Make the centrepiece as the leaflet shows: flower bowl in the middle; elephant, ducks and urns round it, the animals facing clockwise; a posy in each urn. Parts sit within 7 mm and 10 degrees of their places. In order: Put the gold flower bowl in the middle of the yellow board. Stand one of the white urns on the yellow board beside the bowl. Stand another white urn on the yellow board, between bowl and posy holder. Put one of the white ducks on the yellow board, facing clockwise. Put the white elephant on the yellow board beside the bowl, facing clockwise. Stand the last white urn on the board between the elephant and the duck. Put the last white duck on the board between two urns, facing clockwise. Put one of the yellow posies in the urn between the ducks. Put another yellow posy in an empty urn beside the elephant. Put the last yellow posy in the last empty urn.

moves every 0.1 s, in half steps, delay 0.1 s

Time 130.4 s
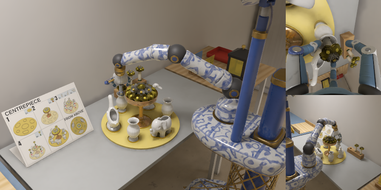C532 R469733652501591541493460591072t500456646i538522646m462522647e541651598

hold
hold
hold
hold
R501490496
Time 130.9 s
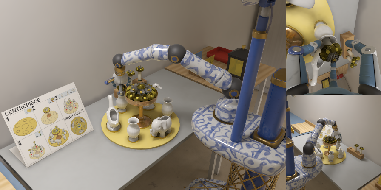C532 R469733652501591541493460591072t500456646i538522646m462522647e541651598

R502480491
R502464484e508482499
R500450477
R501436476
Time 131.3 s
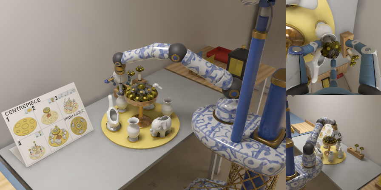C532 R469728649500591541493460591072t500456646i538522646m462522647e544647597

R500432473
R500434480
R501442488501498498500
R506454502501496498500
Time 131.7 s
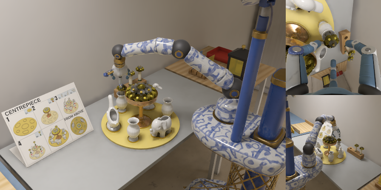C532 R469712644500591541493459591072t500456646i538522646m462522647e546643595

R512462517500494500500
R522472537500492500500
R531480556500488500500
R540488580502480501500
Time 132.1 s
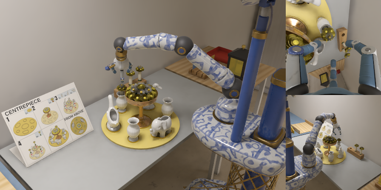C532 R473706650498591541488459590072t500456646i538522646m462522647e551638597

R547496601500474503500
R548504612500468503500
R546510615500466503500
R544516618502464501500
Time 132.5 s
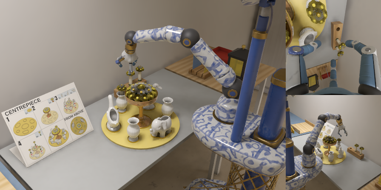C532 R482707671489591539470459586072t500456646i538522646m462522647e560632609

R542518617502464501500
R542518617500464503500
R546518615500464503500
R551520611500468503500
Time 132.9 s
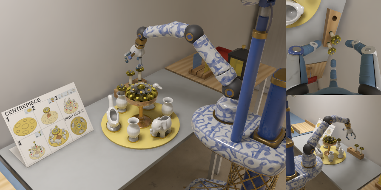C532 R491711696478591535449459575072t500456646i538522646m462522647e567635625

R551524606500470503500
R544526588500476503500
R534530568502484501500
R519528544502490501500
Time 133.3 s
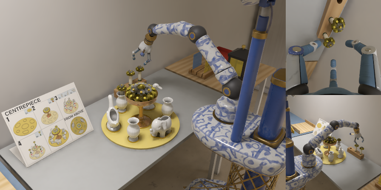C532 R501716717470591529436458564072t500456646i538522646m462522647e573644640

R510526527
R505520514500498500500
R499516504500498500500
hold
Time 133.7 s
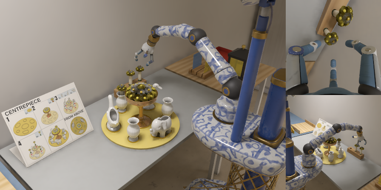C532 R503721722469591528433458562072t500456646i538522646m462522647e574648643

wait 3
R500500500
hold
hold
R500508503
R498516506
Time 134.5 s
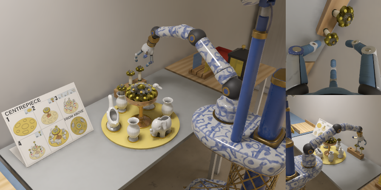C532 R502723722469591528433458561072t500456646i538522646m462522647e573648644

R496530512
R492542517
R488552519
R485552516
